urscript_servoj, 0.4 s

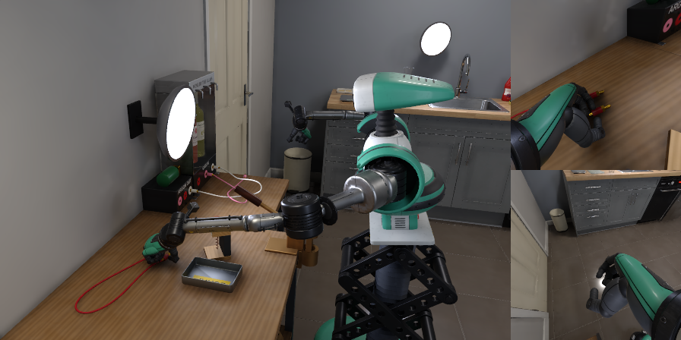R joints 85 93 -74 112 -129 102 -27, 433 -567 120, 48 -22 -85, -58 -80 -12, 12, tips 17 28 106, 17 66 108, 7 43 74, -10 40 66, -21 39 59. L joints 92 51 -97 53 125 -45 -19, 671 351 4, -5 -33 -94, -98 19 -2, 8, tips 17 -30 107, 19 -61 104, 6 -43 75, -10 -40 66, -21 -40 59. Torso joints 215. Base. Camera 164 1324 720, 22 -90 -37, -97 -24 2
servoj([1.4800, 1.6150, -1.2975, 1.9589, -2.2582, 1.7779, -0.4627]) # right
rq_move(224) # right
set_thumb([0.017, 0.028, 0.106]) # right
set_index([0.017, 0.066, 0.108]) # right
set_middle([0.007, 0.043, 0.074]) # right
set_ring([-0.010, 0.040, 0.066]) # right
set_little([-0.021, 0.039, 0.059]) # right
servoj([1.6055, 0.8860, -1.6939, 0.9172, 2.1846, -0.7774, -0.3361]) # left
rq_move(235) # left
set_thumb([0.017, -0.030, 0.107]) # left
set_index([0.019, -0.061, 0.104]) # left
set_middle([0.006, -0.043, 0.075]) # left
set_ring([-0.010, -0.040, 0.066]) # left
set_little([-0.021, -0.040, 0.059]) # left
set_torso([0.215])
set_base([0.000, 0.000, 0.0000])

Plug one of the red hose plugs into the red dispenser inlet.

servoj([1.4815, 1.6078, -1.2953, 1.9543, -2.2594, 1.7835, -0.4644]) # right
rq_move(223) # right
set_index([0.017, 0.066, 0.107]) # right
set_middle([0.007, 0.043, 0.075]) # right
set_little([-0.021, 0.040, 0.059]) # right
servoj([1.5912, 0.8726, -1.6936, 0.8958, 2.1910, -0.7851, -0.3496]) # left
rq_move(227) # left
set_thumb([0.018, -0.030, 0.107]) # left
set_index([0.016, -0.070, 0.112]) # left
set_base([0.000, 0.000, -0.0004])
